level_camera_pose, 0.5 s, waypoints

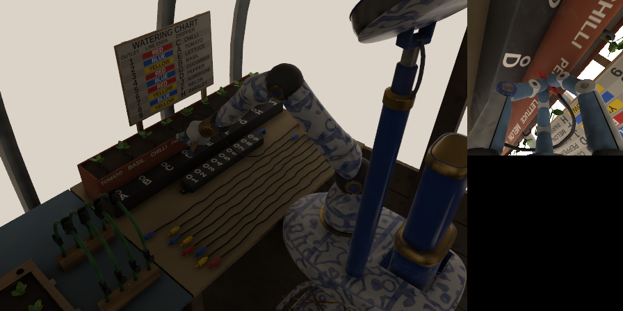R -191 914 1265, -56 65 52, -46 -76 45, 2, tips 0 -5 142, 12 4 145, -10 3 145. Base. Camera 1037, -1 62 79, 100 1 0
R452729566444565552454424545002t500500500i500500500m500500500 B500500500

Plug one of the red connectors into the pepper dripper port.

R452732567444563554452422541000t500508496i482492489m519492488
